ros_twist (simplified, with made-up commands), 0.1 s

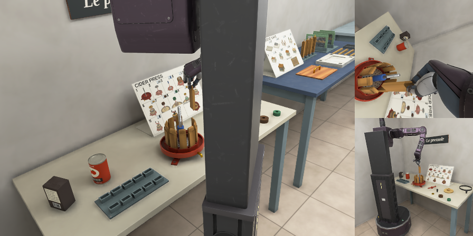R 130 -406 279, 31 -29 -91, 75 66 5, 0, tips 13 30 105, 14 44 106, 6 36 58, -8 34 52, -18 34 46. Base. Camera -186 537 670, 33 -82 -47, -94 -34 -8

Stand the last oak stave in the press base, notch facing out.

twist: {linear: {x: 0.017, y: -0.158, z: -0.035}, angular: {x: -0.01, y: -0.01, z: 0.68}}
gripper: {position: 0.000}
thumb: {thumb_x: 0.000, thumb_y: 0.000, thumb_z: 0.000}
index: {index_x: 0.000, index_y: 0.000, index_z: 0.000}
middle: {middle_x: 0.000, middle_y: 0.000, middle_z: 0.000}
ring: {ring_x: 0.000, ring_y: 0.000, ring_z: 0.000}
little: {little_x: 0.000, little_y: 0.000, little_z: 0.000}
cmd_vel: {linear: {x: 0.000, y: 0.000}, angular: {z: 0.00}}
